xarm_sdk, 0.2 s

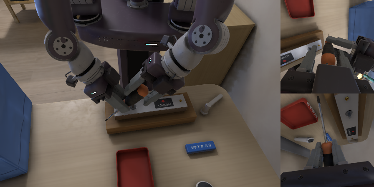R 406 9 199, 7 59 -81, -100 0 -9, 26. L 401 47 239, 7 -59 -81, -5 -81 58, 53. Base. Camera 694 69 621, -62 -4 -79, -9 100 2
right.set_servo_cartesian([405.6, 8.6, 199.1, -173.5, 35.7, -86.2])
right.set_gripper_position(236)
left.set_servo_cartesian([400.8, 46.9, 239.3, 144.2, -4.7, 0.1])
left.set_gripper_position(484)
base.move(0.0, 0.0, 0.0)

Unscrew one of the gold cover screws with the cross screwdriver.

right.set_servo_cartesian([405.4, 8.8, 199.4, -173.5, 35.7, -86.2])
right.set_gripper_position(0)
left.set_servo_cartesian([401.7, 37.3, 227.3, 144.0, -4.9, 0.3])
base.move(0.1, -0.1, 0.0)
